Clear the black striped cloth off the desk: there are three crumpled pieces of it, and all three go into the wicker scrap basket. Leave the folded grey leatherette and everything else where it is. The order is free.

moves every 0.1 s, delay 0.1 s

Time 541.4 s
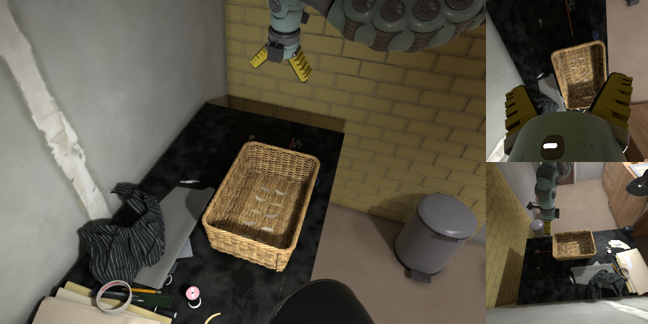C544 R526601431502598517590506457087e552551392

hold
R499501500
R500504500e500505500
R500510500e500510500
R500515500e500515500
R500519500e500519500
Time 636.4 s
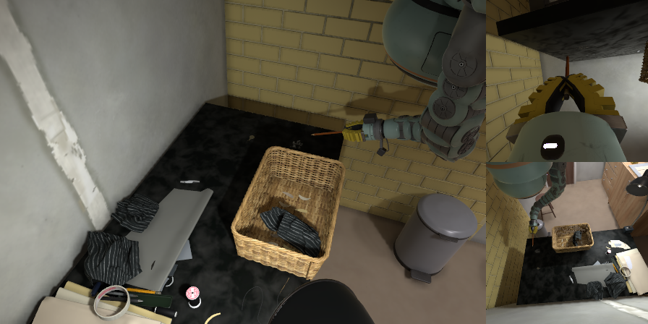C544 R598682471424545546449501414000e636638411

R499500500
R499501500500500500500
R500501499
R498504495500501500500
R494510488499503500500
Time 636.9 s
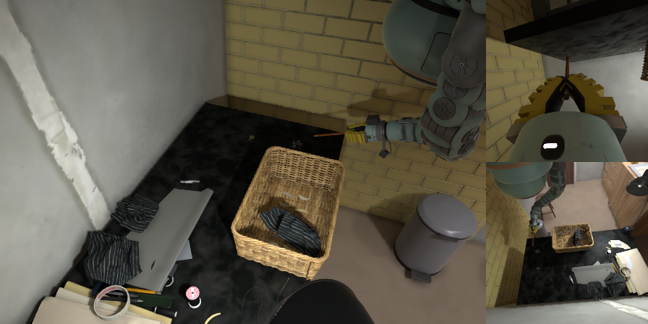C544 R598682470424545546448500414000e636638411

R494516485499504500500
R498519489499503499500
R503521495
R506521497499500498500
R505519497499500498500
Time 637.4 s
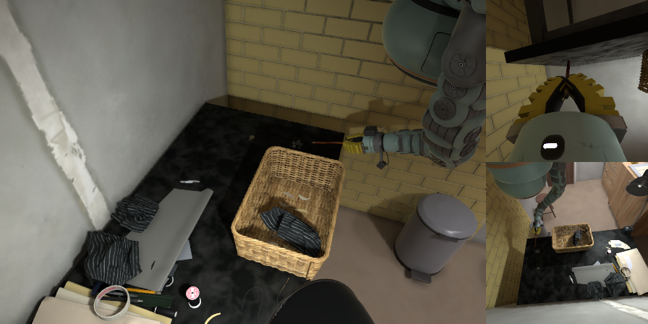C544 R597692465426546548445500416000e634643408

R505518497498500497500
R503516499498500497500
R501514500498500496500
R501513500498500496500
R501514498497500496500
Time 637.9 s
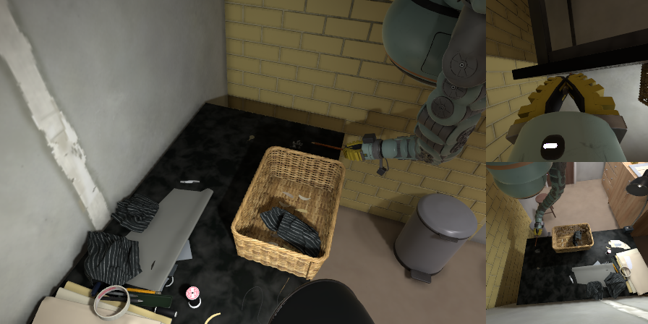C544 R599699464428551547445500416000e630644411

R501511499
R500506500499500498500
hold
hold
hold
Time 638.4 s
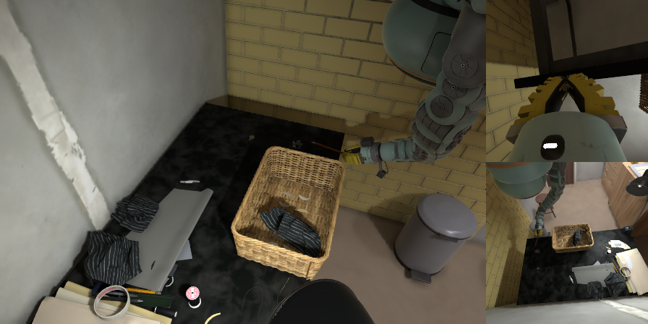C544 R599702464429554546445500416000e629644413

hold
hold
R501500500
hold
R501500500
R501500500
hold
hold
R500500500500500500511
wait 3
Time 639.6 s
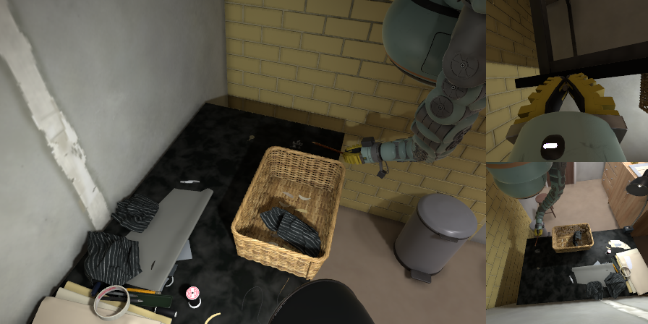C544 R599702464429554546445500416014e629644413

hold
hold
R501503501500500499500e495498506
R500507502499500498500e489497514
R499508502e488497513
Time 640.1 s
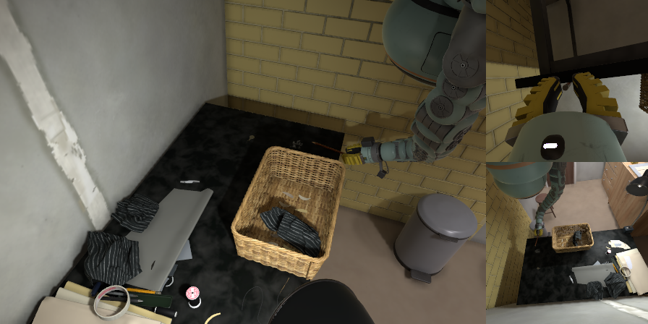C544 R600703464430554546445500416019e627644415

Re494499507
hold
hold
R500501499499500499500
hold
